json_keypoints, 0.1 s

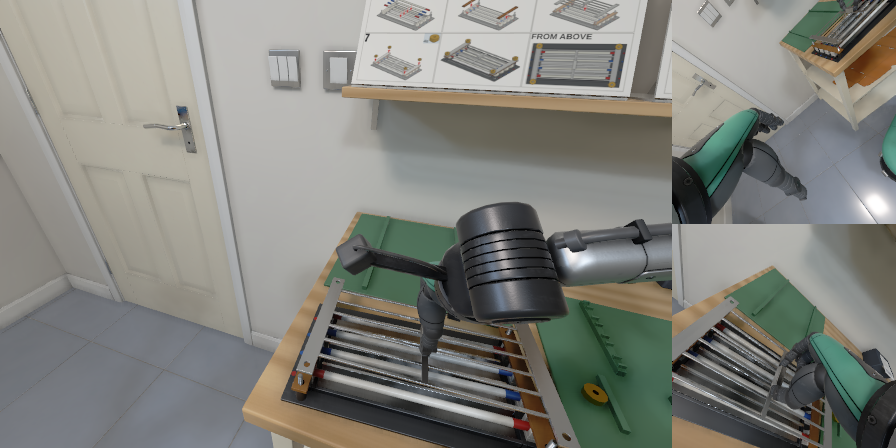R 456 -162 901, 2 -2 -100, 94 -35 3, 20, tips 15 22 124, 15 69 125, 7 45 63, -10 42 56, -22 42 51. L 304 386 1011, 0 1 -100, -86 50 1, 96, tips 15 12 123, 21 -106 124, 4 -106 125, -13 -107 122, -28 -104 102. Base. Head -6 14. Camera 215 -10 1202, 87 -10 -49, -10 -99 3
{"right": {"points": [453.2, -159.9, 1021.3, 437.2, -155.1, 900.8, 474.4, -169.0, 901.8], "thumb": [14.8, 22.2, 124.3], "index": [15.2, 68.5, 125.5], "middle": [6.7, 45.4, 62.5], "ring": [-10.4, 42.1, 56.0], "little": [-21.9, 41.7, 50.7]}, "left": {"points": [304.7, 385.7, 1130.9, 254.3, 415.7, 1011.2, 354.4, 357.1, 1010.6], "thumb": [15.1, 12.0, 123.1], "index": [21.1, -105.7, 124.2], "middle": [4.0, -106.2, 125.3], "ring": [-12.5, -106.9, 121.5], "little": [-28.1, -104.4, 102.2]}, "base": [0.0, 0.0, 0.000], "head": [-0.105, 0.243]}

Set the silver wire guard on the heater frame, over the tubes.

{"right": {"points": [451.1, -158.1, 1022.0, 441.7, -156.2, 901.8, 464.3, -164.6, 902.3], "thumb": [16.1, 32.6, 122.5], "index": [16.4, 59.3, 123.4], "middle": [6.7, 44.6, 63.0], "ring": [-10.7, 42.4, 55.9], "little": [-21.2, 40.9, 51.3]}, "left": {"points": [304.8, 385.7, 1130.7, 254.4, 415.7, 1011.0, 354.5, 357.1, 1010.4]}}
